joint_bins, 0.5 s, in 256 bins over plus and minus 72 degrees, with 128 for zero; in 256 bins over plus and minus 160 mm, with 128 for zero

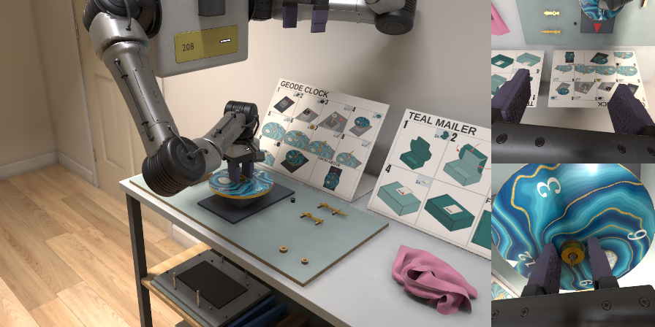R joints 43 10 -105 121 39 -96 -59, 173 34 100, 0 0 -100, -11 -99 0, 35. L joints 83 35 -49 144 -64 114 12, 275 145 503, 1 -5 -100, -98 18 -2, 94. Torso joints 583. Base. Camera 1006 -779 670, -64 64 -42, 70 71 1

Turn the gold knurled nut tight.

128 128 128 128 128 128 129 0 128 128 128 128 128 128 128 255 128 128 128 128
